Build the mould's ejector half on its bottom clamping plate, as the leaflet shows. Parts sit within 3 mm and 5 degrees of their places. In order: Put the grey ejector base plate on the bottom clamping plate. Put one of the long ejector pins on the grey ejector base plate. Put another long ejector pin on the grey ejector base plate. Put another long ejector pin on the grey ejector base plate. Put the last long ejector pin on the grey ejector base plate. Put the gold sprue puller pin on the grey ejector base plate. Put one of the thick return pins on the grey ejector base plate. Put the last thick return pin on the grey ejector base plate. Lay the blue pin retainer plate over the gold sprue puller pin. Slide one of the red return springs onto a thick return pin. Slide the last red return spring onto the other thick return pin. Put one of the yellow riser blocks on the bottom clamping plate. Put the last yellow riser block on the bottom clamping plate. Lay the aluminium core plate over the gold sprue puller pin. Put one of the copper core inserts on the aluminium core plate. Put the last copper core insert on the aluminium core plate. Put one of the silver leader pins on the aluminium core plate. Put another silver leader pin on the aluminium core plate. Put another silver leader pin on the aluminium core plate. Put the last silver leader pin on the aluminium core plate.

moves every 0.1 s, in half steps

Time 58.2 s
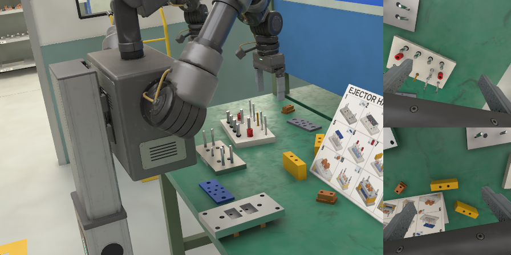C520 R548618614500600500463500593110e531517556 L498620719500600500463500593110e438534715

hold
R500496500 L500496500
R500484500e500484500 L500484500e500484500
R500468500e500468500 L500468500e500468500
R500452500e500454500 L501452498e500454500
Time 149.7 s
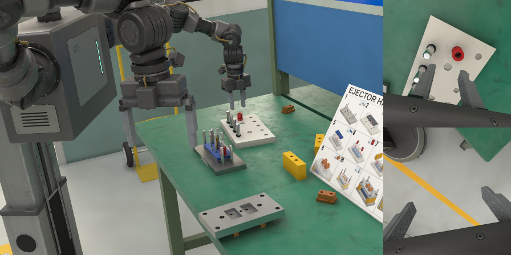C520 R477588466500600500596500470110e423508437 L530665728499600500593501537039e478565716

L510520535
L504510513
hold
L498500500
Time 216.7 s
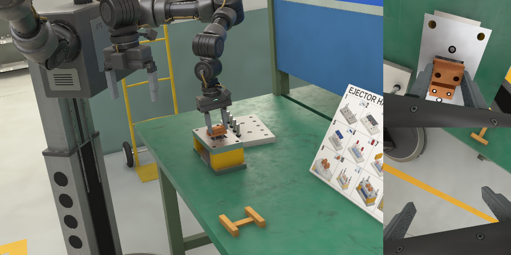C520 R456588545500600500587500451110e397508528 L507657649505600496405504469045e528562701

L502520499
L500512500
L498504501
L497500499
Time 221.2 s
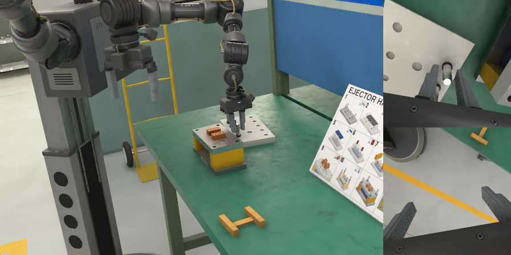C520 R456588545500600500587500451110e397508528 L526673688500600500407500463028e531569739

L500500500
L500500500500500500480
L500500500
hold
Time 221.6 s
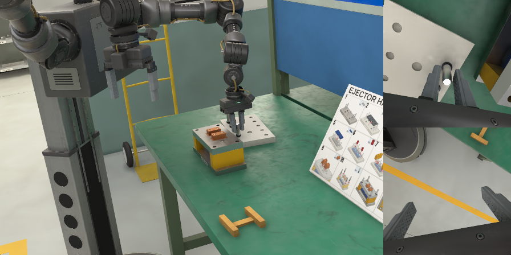C520 R456588545500600500587500451110e397508528 L526673688500600500407500463015e531570739

hold
hold
hold
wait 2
L500472500
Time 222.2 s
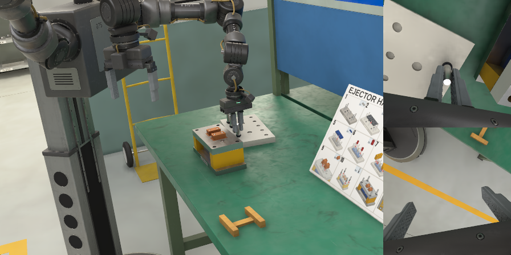C520 R456588545500600500587500451110e397508528 L526673688500600500407500463013e531570739

L498444496
L493418483
L484410466
L475420439
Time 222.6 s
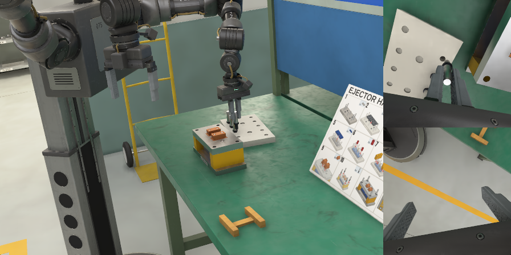C520 R456588545500600500587500451110e397508528 L524658684500600499407500463013e531561738

L467438416e503454414
L463456405e500468400
L459462400
L457468401
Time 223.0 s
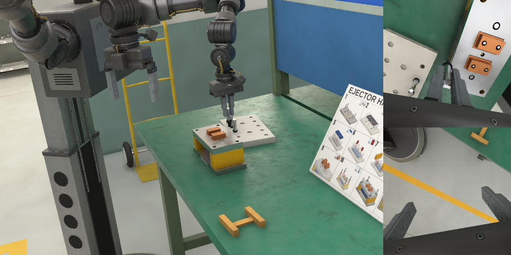C520 R456588545500600500587500451110e397508528 L516649665500600500407500463013e531554721

L459470400
L459480400
L456488395e469480387
L457502397e462480388
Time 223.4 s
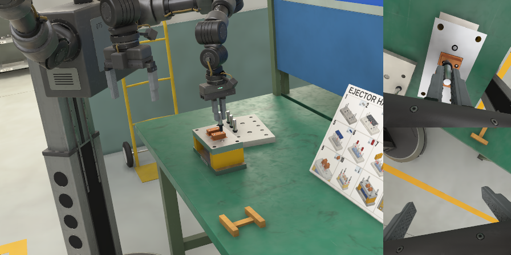C520 R456588545500600500587500451110e397508528 L508645646500600500407500463013e527551700

L461510399e458492394
L466518417
L474522442
L489516472
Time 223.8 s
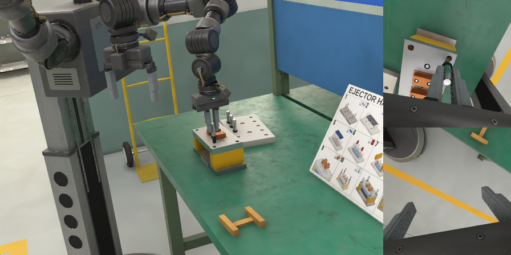C520 R456588545500600500587500451110e397508528 L502649631500600500407500463013e520552683

L496506491
hold
hold
hold
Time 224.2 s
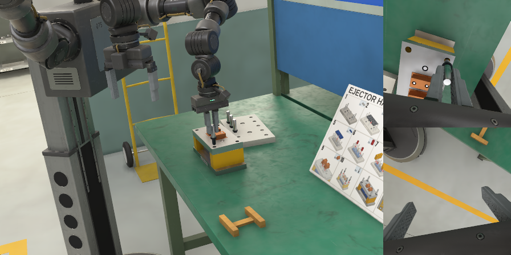C520 R456588545500600500587500451110e397508528 L502649630500600500407500463013e520553682

L500508500
L501516502
L501524502
L501526502
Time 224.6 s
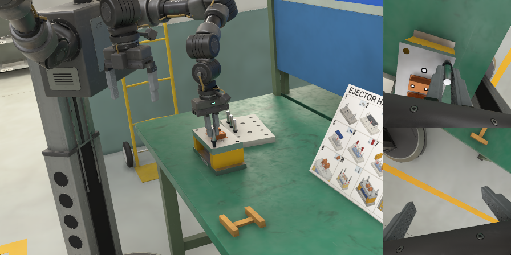C520 R456588545500600500587500451110e397508528 L502653630500600500407500463013e520555682

L500528500
L500526500
L498516501
hold
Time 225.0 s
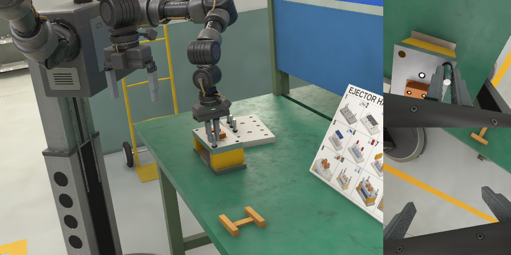C520 R456588545500600500587500451110e397508528 L502657630500600500407500462013e520558681

hold
L500502500500500500511
hold
hold
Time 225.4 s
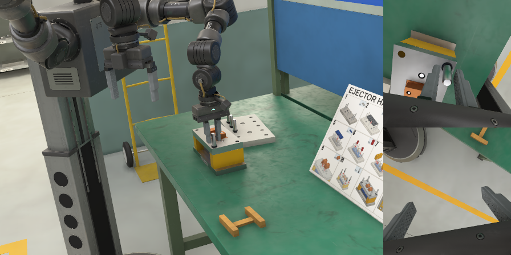C520 R456588545500600500587500451110e397508528 L502657630500600500407500462024e520559681

hold
L500482500
L501454502
L502420504
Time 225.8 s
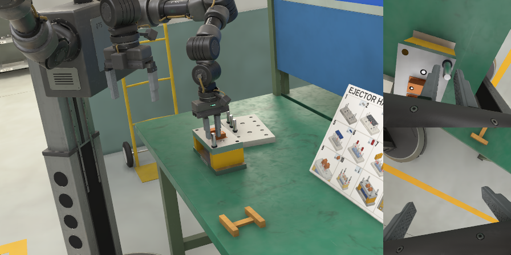C520 R456588545500600500587500451110e397508528 L502652630500600500407500463024e520556681

L501396508
L509406531
L519450568
L531498600
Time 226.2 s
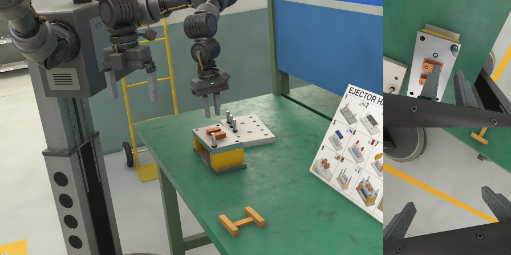C520 R455588545500600500587500451110e397508528 L504637639500600500407500463024e522544689

L536528613e536506598
L537544615e532520599
L533548610
L532548608502500499503
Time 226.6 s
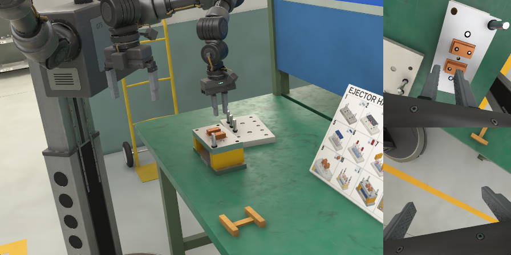C520 R456588545500600500587500451110e397508528 L511645660500600499407500462024e529548709

L532548610
L534546609
L533548612
L533546610e498526609
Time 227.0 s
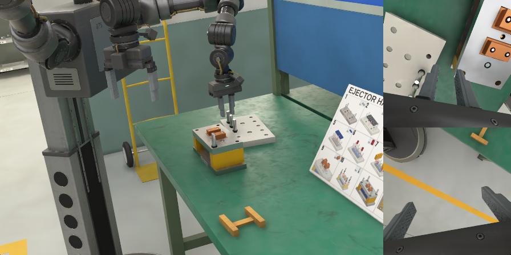C520 R456588545500600500587500451110e397508528 L517653679500600500407500463027e532554730

L533548610e491524610
L529542596500500500500
L522532575
L516520550
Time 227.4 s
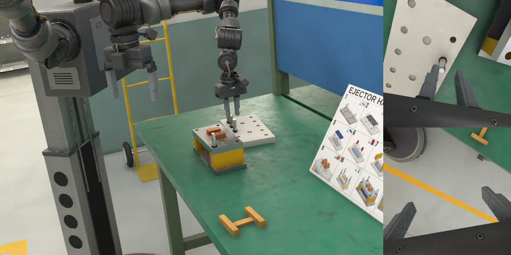C520 R456588545500600500587500451110e397508528 L523662700500600500407500463027e530559749

L507510523
hold
hold
hold
